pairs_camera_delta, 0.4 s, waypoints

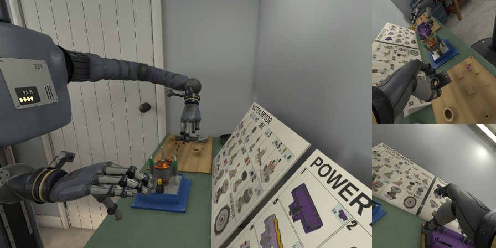R -108 151 369, 77 61 19, 63 -71 -32, 96, tips 15 -12 123, 21 106 124, 4 106 125, -13 107 122, -28 104 102. L 3 55 751, 1 96 28, 13 -28 95, 35, tips 15 -22 124, 23 -72 125, 6 -72 125, -10 -42 56, -22 -41 51. Base. Camera 372, -1 -96 -28

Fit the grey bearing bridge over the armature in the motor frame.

R: position x=+0 y=+0 z=+0 thumb thumb_x=+0 thumb_y=+0 thumb_z=+0 index index_x=+0 index_y=+0 index_z=+0 middle middle_x=+0 middle_y=+0 middle_z=+0 ring ring_x=+0 ring_y=+0 ring_z=+0 little little_x=+0 little_y=+0 little_z=+0 | L: position x=-34 y=-17 z=-97 rotation rx=-0.3 ry=+0.5 rz=+0.0 grip=-15 thumb thumb_x=+1 thumb_y=-16 thumb_z=-4 index index_x=-1 index_y=+8 index_z=-2 middle middle_x=+0 middle_y=+8 middle_z=-2 ring ring_x=-1 ring_y=+0 ring_z=+0 little little_x=+0 little_y=+0 little_z=+0 | base forward=+0 left=+0 turn_left=+0.0
